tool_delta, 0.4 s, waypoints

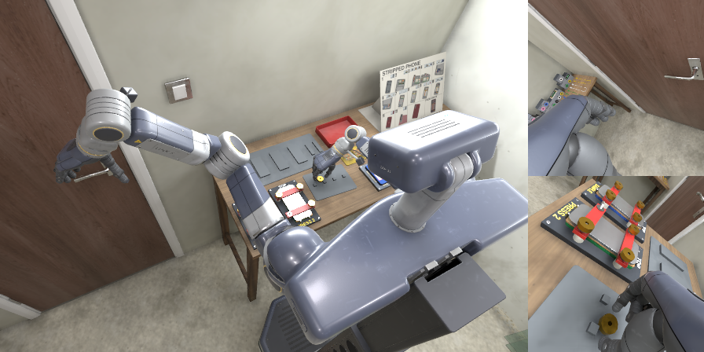R 286 1029 774, 0 100 0, -93 0 -36, 22, tips 15 21 125, 15 72 126, 6 43 74, -10 41 66, -22 39 59. L -347 552 408, 0 100 0, 98 0 -18, 96, tips 15 12 123, 21 -106 124, 4 -106 125, -13 -107 122, -28 -104 102. Base. Camera 1919, 3 80 60, 100 -4 0

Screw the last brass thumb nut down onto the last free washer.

R500500510500500500495t500506500i500495500m500500500l500500500 L500500500 B500500500
